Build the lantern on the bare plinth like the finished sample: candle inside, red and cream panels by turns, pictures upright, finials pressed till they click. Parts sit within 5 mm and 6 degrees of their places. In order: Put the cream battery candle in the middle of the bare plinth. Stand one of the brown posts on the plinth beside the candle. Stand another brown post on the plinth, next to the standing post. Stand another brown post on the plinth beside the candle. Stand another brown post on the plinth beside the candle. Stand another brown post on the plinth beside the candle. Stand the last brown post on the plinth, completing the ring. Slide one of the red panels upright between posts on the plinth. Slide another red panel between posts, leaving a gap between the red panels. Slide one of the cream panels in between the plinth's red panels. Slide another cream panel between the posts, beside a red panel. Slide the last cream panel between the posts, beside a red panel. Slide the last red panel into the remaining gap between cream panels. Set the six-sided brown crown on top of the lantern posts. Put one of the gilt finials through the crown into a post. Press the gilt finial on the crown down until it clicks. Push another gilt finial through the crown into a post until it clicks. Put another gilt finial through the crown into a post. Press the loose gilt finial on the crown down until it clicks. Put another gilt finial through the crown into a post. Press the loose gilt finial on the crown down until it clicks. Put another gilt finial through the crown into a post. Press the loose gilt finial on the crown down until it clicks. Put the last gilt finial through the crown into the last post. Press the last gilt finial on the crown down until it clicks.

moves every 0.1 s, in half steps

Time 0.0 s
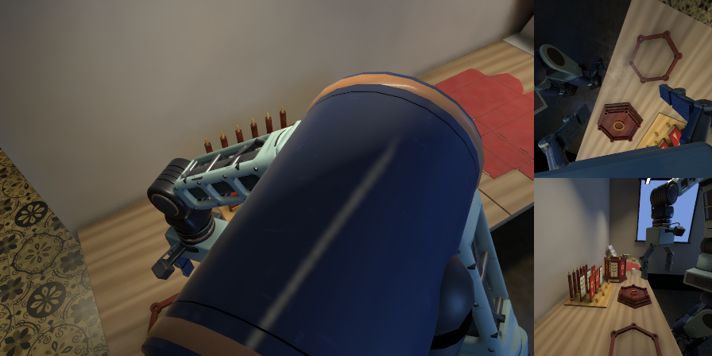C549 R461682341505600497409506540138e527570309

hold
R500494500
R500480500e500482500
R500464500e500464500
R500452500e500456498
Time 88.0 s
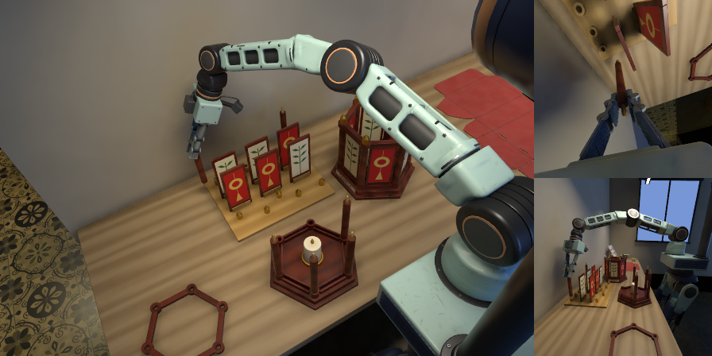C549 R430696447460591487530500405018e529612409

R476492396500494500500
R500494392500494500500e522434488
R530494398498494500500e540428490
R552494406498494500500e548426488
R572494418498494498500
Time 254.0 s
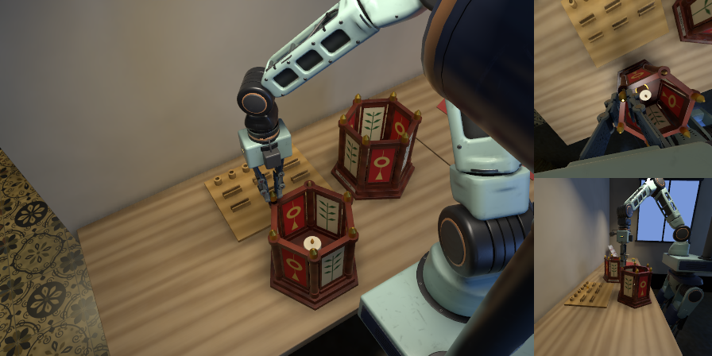C549 R486683398500600500595500531017e555561380

hold
R500504502
R502510502
R502512502
R502510500
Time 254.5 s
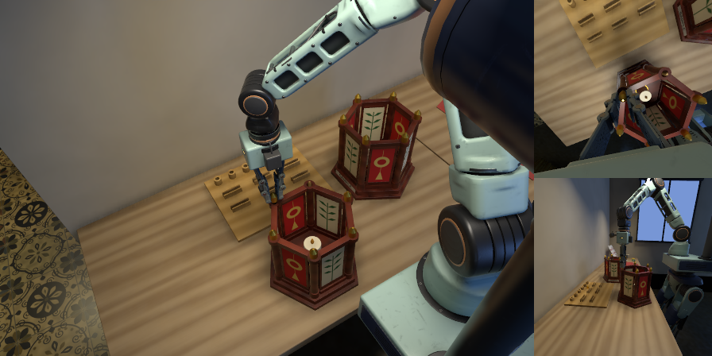C549 R486685398500600499595500531017e555562381

R500510500
R500510500
R500510500
R500510500
R500510500
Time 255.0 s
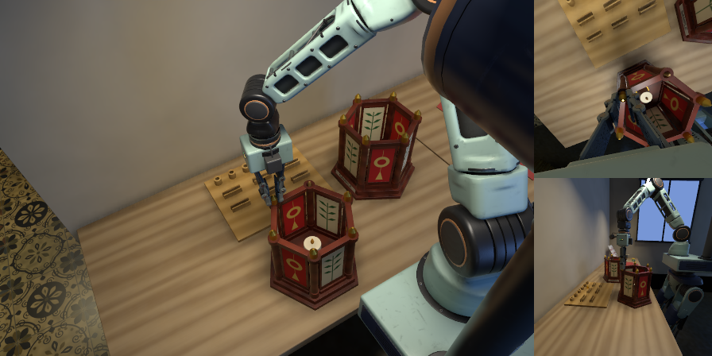C549 R486687398500600500595500531017e554562382

R500500500
hold
hold
hold
hold
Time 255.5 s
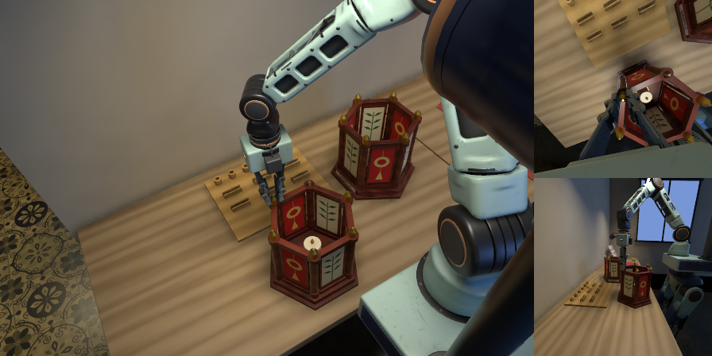C549 R486687398500600500595500531017e554562382

hold
R502500500500500500510
R502500500500500500508
hold
hold
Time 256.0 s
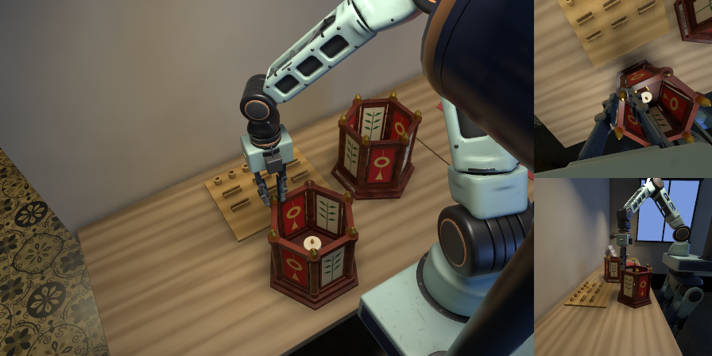C549 R487687398500600500595500531025e554562382

hold
hold
hold
R500498500
R500496500
